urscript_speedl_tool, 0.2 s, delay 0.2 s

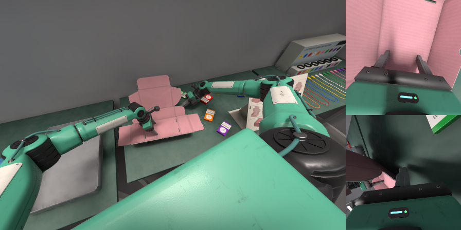R 69 655 599, -71 68 -17, 61 72 33, 0. L -115 666 418, 33 94 9, 24 0 -97, 75. Base. Head -29 52. Camera 683, 0 78 62, 100 0 0

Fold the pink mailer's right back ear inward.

speedl(in_tool([-0.105, -0.065, -0.043, -0.01, 0.16, -0.02]), a=5) # right
rq_move(254) # right
speedl(in_tool([-0.001, -0.002, 0.002, 0.00, 0.00, 0.00]), a=5) # left
rq_move(80) # left
set_base([0.000, 0.000, 0.00])
set_head([0.00, 0.00])
